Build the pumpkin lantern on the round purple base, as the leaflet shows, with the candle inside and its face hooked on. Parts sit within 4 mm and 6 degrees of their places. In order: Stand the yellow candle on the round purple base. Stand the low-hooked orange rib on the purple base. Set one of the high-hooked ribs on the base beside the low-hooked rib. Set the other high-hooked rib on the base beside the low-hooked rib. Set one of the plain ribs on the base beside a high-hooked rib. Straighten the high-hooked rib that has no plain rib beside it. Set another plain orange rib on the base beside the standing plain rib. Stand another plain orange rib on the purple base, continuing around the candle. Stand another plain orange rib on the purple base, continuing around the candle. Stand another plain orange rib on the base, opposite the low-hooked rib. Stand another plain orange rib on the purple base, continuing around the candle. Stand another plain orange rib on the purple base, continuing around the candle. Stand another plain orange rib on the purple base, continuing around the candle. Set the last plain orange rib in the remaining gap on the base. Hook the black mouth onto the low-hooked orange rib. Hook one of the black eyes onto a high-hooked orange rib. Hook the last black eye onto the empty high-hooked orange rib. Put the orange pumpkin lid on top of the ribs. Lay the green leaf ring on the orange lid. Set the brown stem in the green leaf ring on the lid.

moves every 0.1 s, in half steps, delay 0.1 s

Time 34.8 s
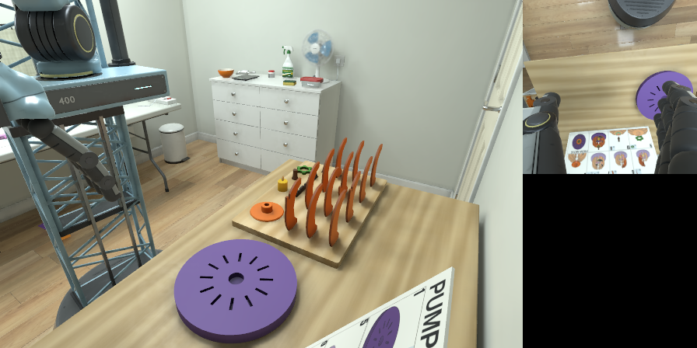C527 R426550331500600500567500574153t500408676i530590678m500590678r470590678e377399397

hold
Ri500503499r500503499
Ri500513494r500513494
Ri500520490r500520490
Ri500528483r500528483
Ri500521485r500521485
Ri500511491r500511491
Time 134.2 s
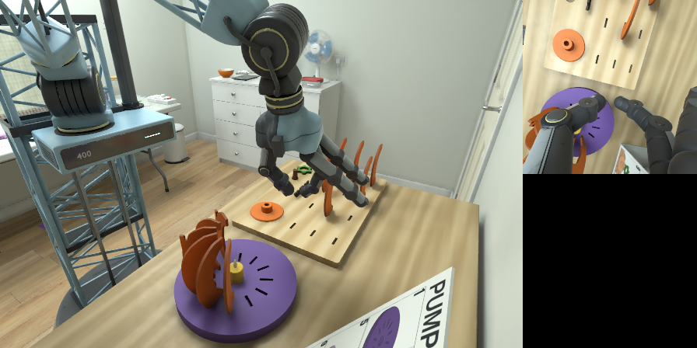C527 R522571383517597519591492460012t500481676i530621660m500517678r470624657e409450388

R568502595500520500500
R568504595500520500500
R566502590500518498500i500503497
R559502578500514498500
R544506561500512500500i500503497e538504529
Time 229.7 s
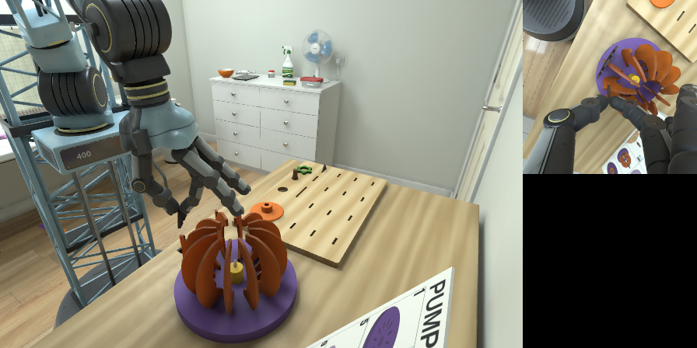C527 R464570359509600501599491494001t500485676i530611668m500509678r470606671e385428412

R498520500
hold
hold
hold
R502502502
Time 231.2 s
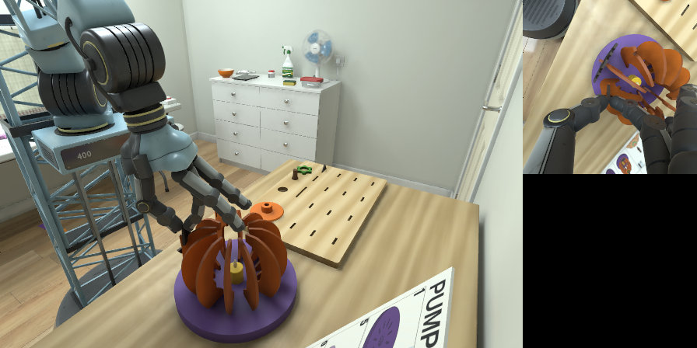C527 R465577360517599499598483493001t500485676i530611668m500509678r470606671e384430409

R498506500
R498504500500500498500
hold
R500500500
Rt500505498m500494498
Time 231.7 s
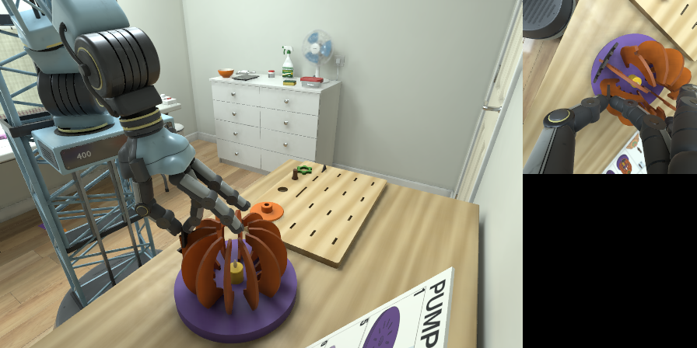C527 R465577359518598499598482493001t500485676i530611668m500509678r470606671e384430408

hold
Rt500498500i500501500m500499500
hold
Rm500499500
Rt500498499
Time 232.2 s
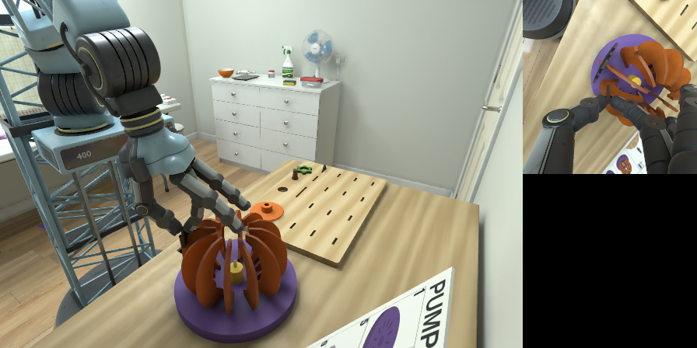C527 R465577360518598499598482493004t500483676i530611668m500510679r470606671e384430408

hold
Rt500498499
Rt500498500
Rt500497500i500500501
Rt500496501
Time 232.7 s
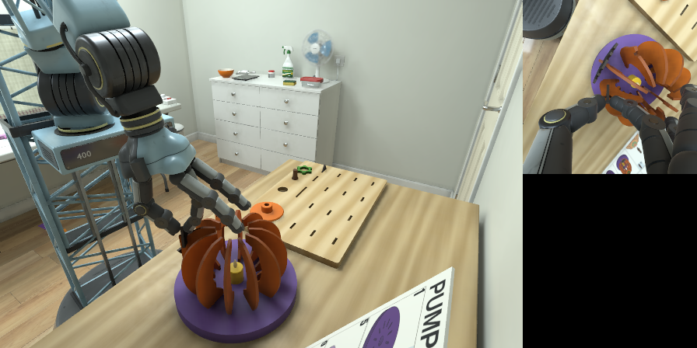C527 R465577360518598499598482493006t500481675i530612667m500509679r470606671e384430408

hold
hold
hold
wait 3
R498494500t500503500i500512490m500508499r500516489
R498486500t500502500m500509499
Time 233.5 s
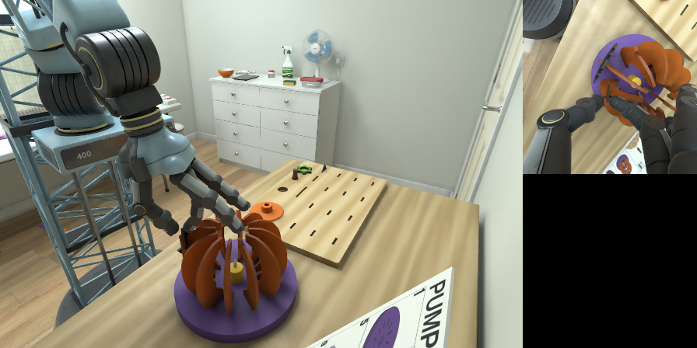C527 R465577360518598499598482493009t500478676i530612668m500510678r470609669e383430408

R498480500i500511491r500515489
R498476502r500507494
R498466502i500507494
R500458504
R513470521500502500500i500505496r500501499
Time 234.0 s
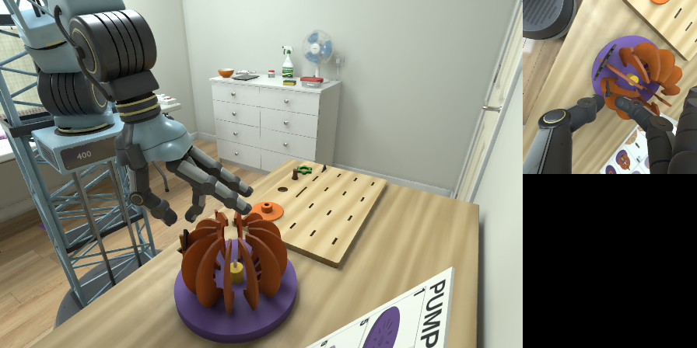C527 R465570360518598499598482494015t500480676i530621660m500518678r470624657e381427413

R529490542500506502500i500504496
R552508567500508502500i500502498
R565514582500510502500
R568518595500512502500
R570518597500512502500
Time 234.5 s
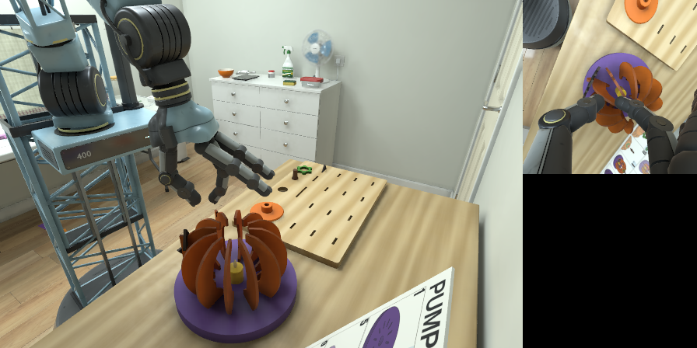C527 R477571377517599498598483486015t500480676i530625657m500518678r470624657e390425420

R570518595500510502500e551504515
R570518593500510502500
R568520591502512502500
R568518593502512500500
R568518593500510500500
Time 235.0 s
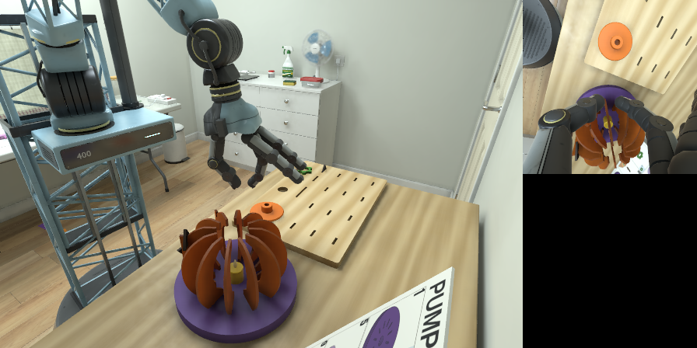C527 R495576401514599497596485476015t500480676i530625657m500518678r470624657e404427424

R570518595500510502500
R572520597500512502500
R572520597502512502500
R572518595502512500500
R570518595500510500500
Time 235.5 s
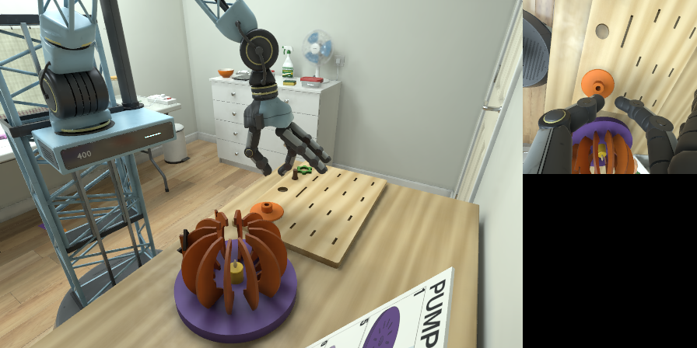C527 R513580425512599496593487466015t500480676i530625657m500518678r470624657e421432432

R572520595500510500500e566526530
R572518597500512502500e568530530
R572518595502512502500
R572518597502512500500
R570520597502510500500
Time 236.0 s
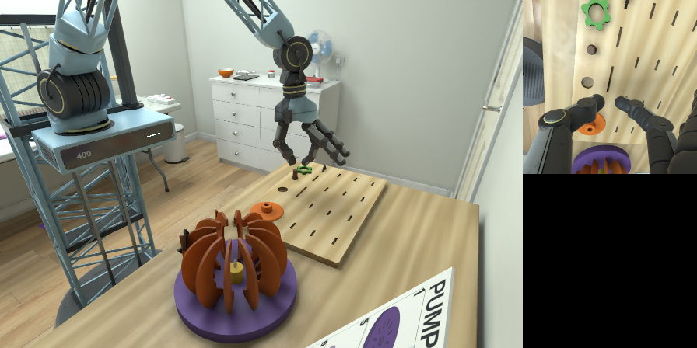C527 R531585449509599495589490456015t500480676i530625657m500518678r470624657e439439440

R570520597500510500500
R572520595500512500500
R572518597502512500500
R565516586502510500500
R557516576500508500500
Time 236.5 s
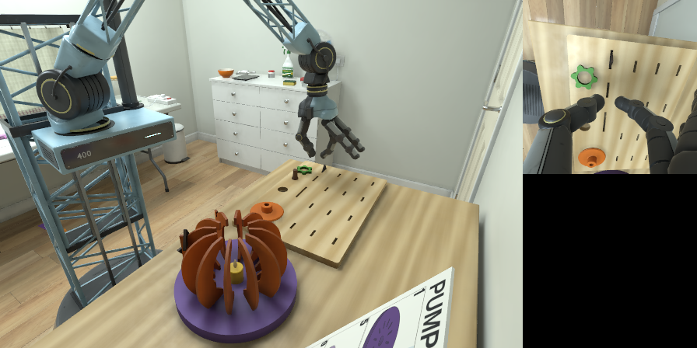C527 R549590473507600496585491447015t500480676i530625657m500518678r470624657e455450453

R539518553500506500500
R520522529
R507516509
hold
R500500500
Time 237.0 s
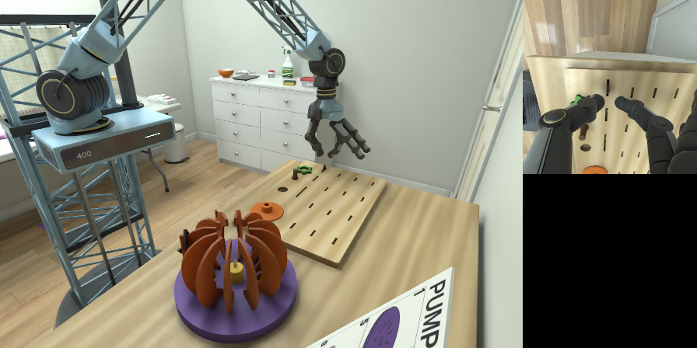C527 R555594481507600495583492445015t500480676i530625657m500518678r470624657e461456458

hold
hold
hold
R498510500500502500500
R498522500e510512495
R500538500
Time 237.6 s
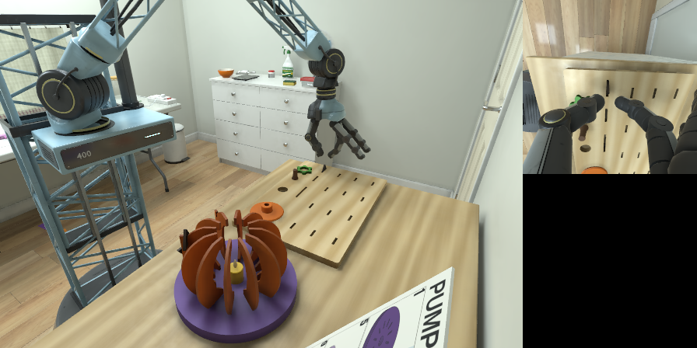C527 R554595481507600495583491445015t500480676i530625657m500518678r470624657e462457457

R500544498
R500542500
R500530500
R500516500
hold
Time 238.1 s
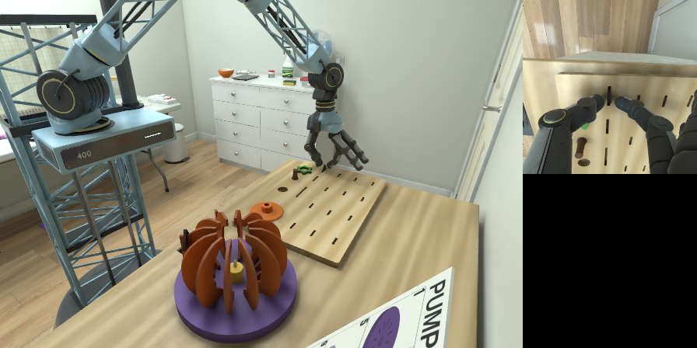C527 R554605481507600495583492445015t500480676i530625657m500518678r470624657e466461458

hold
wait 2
Rt500502500m500499500
Rt500505500m500496500
Rt500505500
Rt500505500m500495500
